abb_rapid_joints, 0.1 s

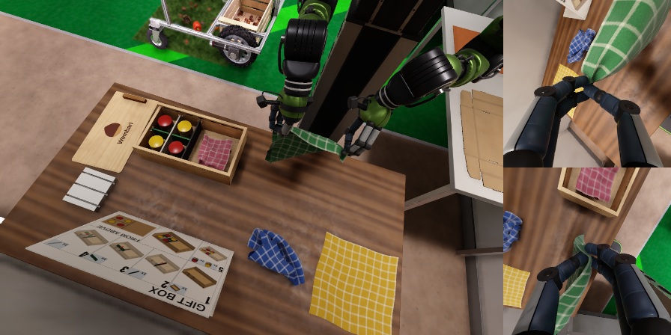R joints -2 -16 130 10 -82 151, 394 -215 288, -5 -16 -98, -86 -49 13, 0, tips 0 -6 146, 12 5 147, -12 5 148. L joints -39 -13 124 14 -99 52, 392 -11 288, 63 -14 -76, -76 -32 -57, 0, tips 0 4 142, 12 -7 146, -12 -2 144. Torso joints 843. Base. Camera 776 -191 813, -41 -8 -91, -34 94 7
T_ROB_R: MoveAbsJ [-1.9,-15.6,129.5,9.9,-82.2,151.0], vmax, fine, tool0;
T_ROB_R: g_MoveTo 0.0;
T_ROB_R: Set_thumb [0.0,-5.7,146.3];
T_ROB_R: Set_index [11.5,5.2,147.4];
T_ROB_R: Set_middle [-11.5,5.2,147.8];
T_ROB_L: MoveAbsJ [-38.6,-13.0,124.1,14.2,-99.4,51.8], vmax, fine, tool0;
T_ROB_L: g_MoveTo 0.0;
T_ROB_L: Set_thumb [0.0,3.7,142.0];
T_ROB_L: Set_index [11.5,-6.6,145.6];
T_ROB_L: Set_middle [-11.5,-1.8,143.8];
Set_torso [842.6];
Set_base [0.0,0.0,0.0];

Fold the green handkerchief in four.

T_ROB_R: MoveAbsJ [-2.6,-15.5,129.3,9.6,-82.2,151.5], vmax, fine, tool0;
T_ROB_R: Set_thumb [0.0,16.4,133.8];
T_ROB_R: Set_index [11.5,-12.3,138.8];
T_ROB_R: Set_middle [-11.5,-13.3,138.2];
T_ROB_L: MoveAbsJ [-39.1,-12.5,123.6,14.1,-99.4,52.4], vmax, fine, tool0;
T_ROB_L: Set_thumb [0.0,-9.0,135.5];
T_ROB_L: Set_index [11.5,6.4,139.0];
T_ROB_L: Set_middle [-11.5,6.9,139.5];
